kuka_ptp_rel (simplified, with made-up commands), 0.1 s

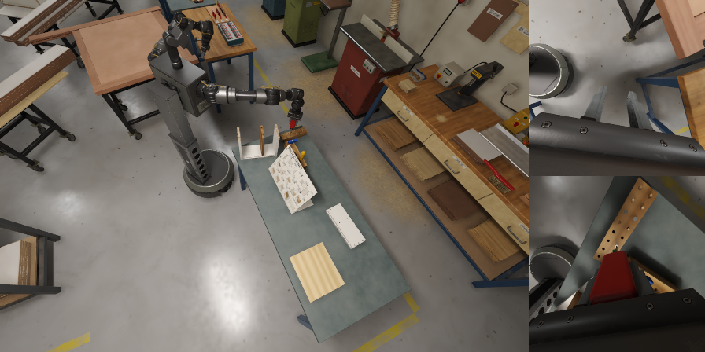R joints 94 58 -126 52 -65 21 -108, 499 -665 210, -1 1 -100, 29 -96 -1, 42. L joints 105 23 -134 66 -80 21 66, 590 407 295, -17 30 -94, 87 50 0, 35. Torso joints 868. Base. Camera -658 -1178 1575, 40 26 -88, 60 -80 4

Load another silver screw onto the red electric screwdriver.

R: PTP_REL {A1 -0.21, A2 -0.21, A3 -0.10, A4 -0.51, A5 0.11, A6 0.33, A7 -0.19}
R: GRIP(32.3)
L: PTP_REL {A1 -0.05, A2 -0.18, A3 -0.03, A4 -0.20, A5 -0.05, A6 0.09, A7 -0.04}
